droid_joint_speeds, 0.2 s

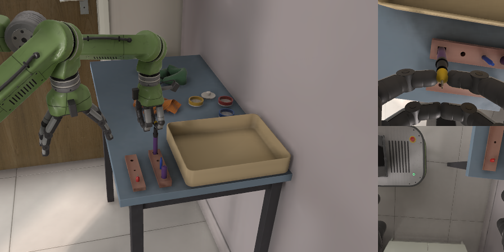R joints -19 -64 82 104 119 156 132, 299 -98 234, 7 12 -99, 100 4 7, 126, tips 18 -74 147, 18 74 147, -18 74 147, -18 -74 147. L joints -16 -5 82 13 36 -110 143, 527 71 121, 0 0 -100, 3 -100 0, 6, tips 19 12 130, 18 -10 130, -18 -6 130, -18 6 129. Torso joints 809. Base. Camera 222 -947 789, 33 78 -53, 93 -36 5

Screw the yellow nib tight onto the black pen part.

[0.00, 0.00, 0.00, 0.00, 0.00, 0.00, 0.00, 0.00, 0.000, 0.000, 0.000, 0.000, 0.000, 0.000, 0.000, 0.000, 0.000, 0.000, 0.000, 0.000, 0.00, 0.01, -0.01, 0.00, 0.00, 0.00, 0.00, 1.00, 0.000, 0.000, 0.000, 0.000, 0.000, 0.000, 0.000, 0.000, 0.000, 0.000, 0.000, 0.000, 0.000, 0.000, 0.000, 0.00]
